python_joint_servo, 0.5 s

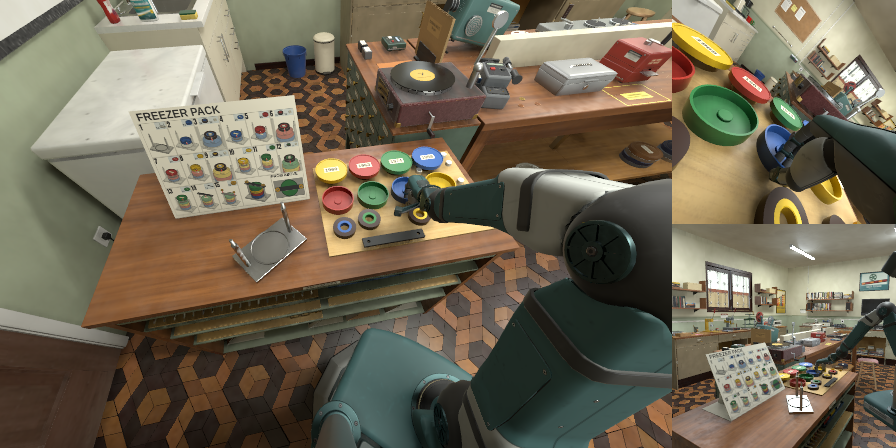R joints -26 15 128 -13 0, 528 247 852, 22 11 -97, 87 43 24, 7, tips 15 36 125, 21 59 125, 4 57 125. Torso joints 481. Base. Head 30 56. Camera 2 208 1421, 49 28 -83, 49 -87 0
arm.servo_j([-0.457, 0.256, 2.227, -0.233, 0.002])
arm.gripper.move(0.007)
arm.move_thumb(0.015, 0.036, 0.125)
arm.move_index(0.021, 0.059, 0.125)
arm.move_middle(0.004, 0.057, 0.125)
torso.move(0.481)
base.move(0.000, 0.000, 0.000)
head.move(0.518, 0.976)

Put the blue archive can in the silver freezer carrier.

arm.gripper.move(0.000)
arm.move_thumb(0.016, 0.044, 0.123)
arm.move_index(0.021, 0.055, 0.124)
arm.move_middle(0.004, 0.052, 0.125)
